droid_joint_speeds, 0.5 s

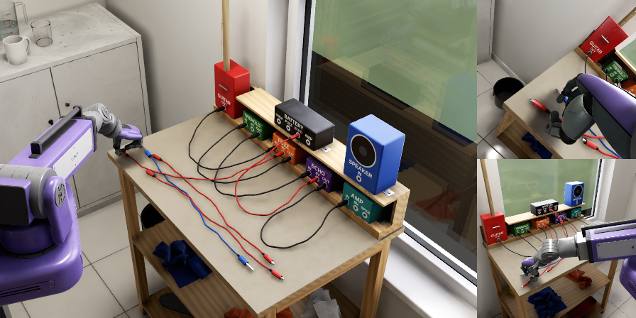R joints -66 76 14 -27 -48 51, 330 514 866, -2 3 -100, 87 49 0, 5, tips 18 31 104, 18 65 105, 6 36 87, -8 31 78, -18 33 70. Torso joints 683. Base. Camera 221 -1122 2053, 22 76 -61, 96 -28 0

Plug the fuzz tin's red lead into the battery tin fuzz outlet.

[-0.04, -0.08, 0.027, -0.06, 0.05, 0.10, 0.95, 0.000, 0.000, 0.000, 0.000, 0.000, 0.000, 0.000, 0.000, 0.000, 0.000, 0.000, 0.000, 0.000, 0.000, 0.000, 0.000, 0.000, 0.000, 0.000]
